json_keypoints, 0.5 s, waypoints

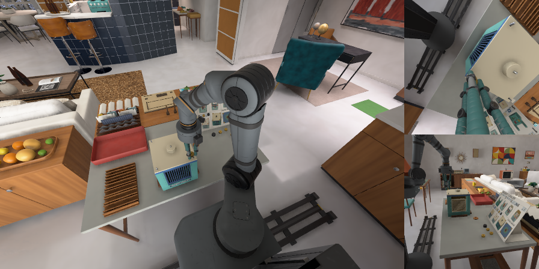R 416 34 280, 0 0 -100, 24 97 0, 25. Base. Camera 13 139 874, 62 -25 -74, -37 -93 0
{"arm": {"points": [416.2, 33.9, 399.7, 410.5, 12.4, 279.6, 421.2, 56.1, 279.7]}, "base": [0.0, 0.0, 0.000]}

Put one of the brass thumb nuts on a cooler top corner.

{"arm": {"points": [416.1, 32.7, 395.9, 413.0, 24.6, 275.8, 417.6, 44.1, 276.0]}}
